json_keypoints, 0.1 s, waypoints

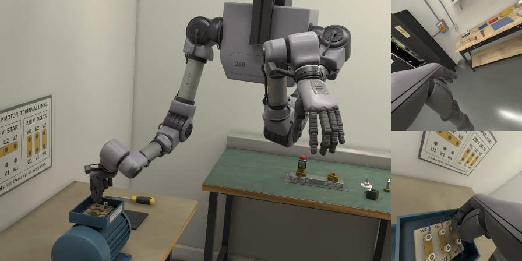R 357 -430 217, 0 0 -100, -60 -80 0, 0, tips 14 44 122, 21 52 124, 5 51 124, -12 43 56, -28 40 51. L 564 263 599, 0 0 -100, -80 -61 0, 96, tips 15 12 123, 26 -105 124, 5 -106 125, -16 -106 122, -40 -102 103. Base. Camera 1638 436 883, -89 -37 -26, -40 91 7
{"right": {"points": [357.8, -430.3, 337.3, 363.4, -422.1, 217.3, 351.5, -438.1, 217.3], "thumb": [14.1, 43.9, 121.7], "index": [20.9, 52.0, 124.0], "middle": [5.0, 51.3, 124.0], "ring": [-11.8, 42.6, 55.8], "little": [-27.8, 40.4, 50.7]}, "left": {"points": [563.9, 262.7, 718.8, 518.0, 227.7, 598.8, 610.3, 297.9, 598.9], "thumb": [15.0, 12.0, 123.1], "index": [25.9, -105.4, 124.4], "middle": [5.0, -106.2, 125.3], "ring": [-16.1, -106.3, 121.7], "little": [-39.7, -102.0, 103.2]}, "base": [0.0, 0.0, 0.000]}

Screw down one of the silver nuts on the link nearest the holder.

{"right": {"points": [360.6, -430.0, 334.4, 367.9, -423.2, 214.4, 352.8, -436.3, 214.4], "thumb": [15.1, 37.9, 123.7], "index": [21.9, 57.0, 125.0], "middle": [5.0, 57.3, 125.0], "ring": [-11.7, 41.6, 61.8], "little": [-27.8, 39.4, 55.7]}, "left": {"points": [564.2, 262.9, 719.0, 518.2, 227.7, 598.9, 610.5, 297.9, 599.0]}, "base": [-0.4, -0.1, 0.000]}
